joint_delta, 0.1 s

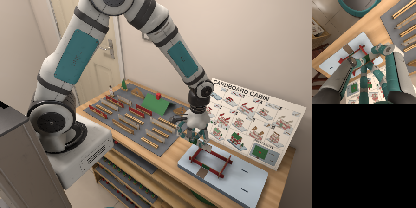R joints 39 28 116 1 36 -35, 427 -294 962, 0 1 -100, 100 -8 0, 2, tips 0 -6 146, 41 -13 147, 6 9 146, -6 8 146, -41 -13 147. Torso joints 760. Base. Camera -161 -499 1577, 67 45 -59, 55 -84 -1

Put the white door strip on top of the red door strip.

R545545444494509460498t500511493i500500500m495493496r505493495l500500500 B500500500
